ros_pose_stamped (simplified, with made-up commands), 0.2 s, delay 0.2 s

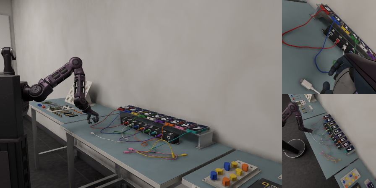R 167 -495 79, 0 0 -100, 56 -83 0, 8, tips 15 25 91, 15 54 91, 5 37 63, -9 34 56, -18 33 50. Base. Camera -1452 -762 569, 98 -4 -17, -4 -100 1
pose: {position: {x: 0.1671, y: -0.4953, z: 0.0794}, orientation: {x: 0.956, y: 0.292, z: -0.002, w: 0.001}}
gripper: {position: 0.0082}
thumb: {thumb_x: 0.0147, thumb_y: 0.0246, thumb_z: 0.0907}
index: {index_x: 0.0146, index_y: 0.0543, index_z: 0.0914}
middle: {middle_x: 0.0054, middle_y: 0.0367, middle_z: 0.0626}
ring: {ring_x: -0.0085, ring_y: 0.0339, ring_z: 0.0556}
little: {little_x: -0.0177, little_y: 0.0332, little_z: 0.0496}
base: {forward: 0.0000, left: 0.0000, turn_left: 0.000}

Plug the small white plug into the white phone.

pose: {position: {x: 0.1651, y: -0.4951, z: 0.0739}, orientation: {x: 0.956, y: 0.292, z: -0.001, w: 0.002}}
gripper: {position: 0.0084}
thumb: {thumb_x: 0.0147, thumb_y: 0.0241, thumb_z: 0.0906}
index: {index_x: 0.0145, index_y: 0.0540, index_z: 0.0914}
middle: {middle_x: 0.0053, middle_y: 0.0361, middle_z: 0.0624}
ring: {ring_x: -0.0086, ring_y: 0.0341, ring_z: 0.0556}
little: {little_x: -0.0183, little_y: 0.0333, little_z: 0.0492}
